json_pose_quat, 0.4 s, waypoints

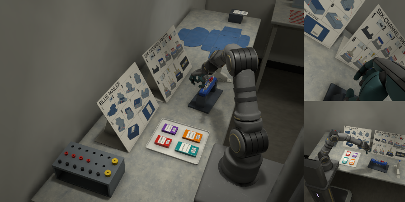R 341 -400 167, -10 -1 -99, 91 -41 -9, 12, tips 14 22 90, 14 57 92, 5 36 62. Base. Camera 104 736 991, 30 -72 -63, -92 -40 2
{"arm": {"position": [0.341, -0.400, 0.167], "rotation": [0.021, -0.837, -0.544, 0.046], "gripper": 0.012, "thumb": [0.014, 0.022, 0.090], "index": [0.014, 0.057, 0.092], "middle": [0.005, 0.036, 0.062]}, "base": [0.000, 0.000, 0.000]}

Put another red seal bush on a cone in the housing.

{"arm": {"position": [0.382, -0.237, 0.175], "rotation": [0.094, -0.842, -0.525, 0.080], "thumb": [0.014, 0.021, 0.090], "index": [0.014, 0.056, 0.092]}}
